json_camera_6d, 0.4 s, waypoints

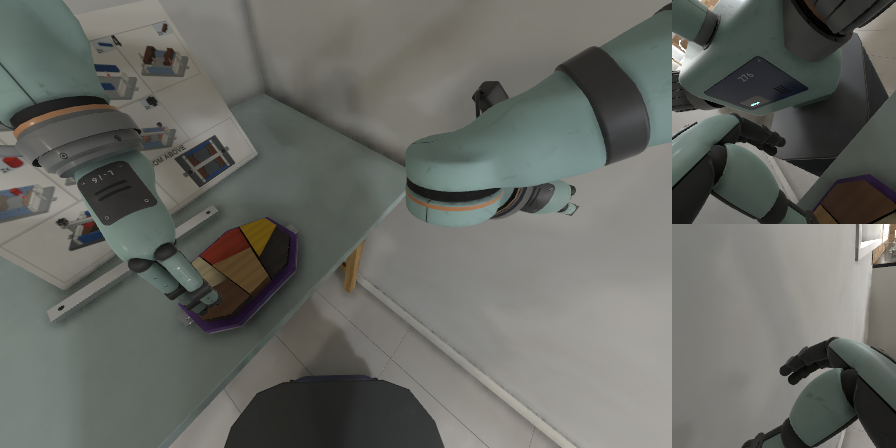R 261 -55 321, 41 -25 88, 86 42 -29, 67, tips 12 -1 105, 18 79 106, 4 79 105. L -158 47 236, -2 58 82, -68 -61 41, 81, tips 13 8 104, 18 -87 105, 3 -87 105. Base. Camera 367, 1 -57 -82
{"right": {"position": [0.261, -0.055, 0.321], "rotation": [0.298, -0.873, -0.387, 0.861, 0.421, -0.285], "gripper": 0.067, "thumb": [0.012, -0.001, 0.105], "index": [0.018, 0.079, 0.106], "middle": [0.004, 0.079, 0.105]}, "left": {"position": [-0.158, 0.047, 0.236], "rotation": [-0.735, 0.545, -0.403, -0.678, -0.608, 0.413], "gripper": 0.081, "thumb": [0.013, 0.008, 0.104], "index": [0.018, -0.087, 0.105], "middle": [0.003, -0.087, 0.105]}, "base": [0.000, 0.000, 0.000]}

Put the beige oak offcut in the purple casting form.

{"done": true}
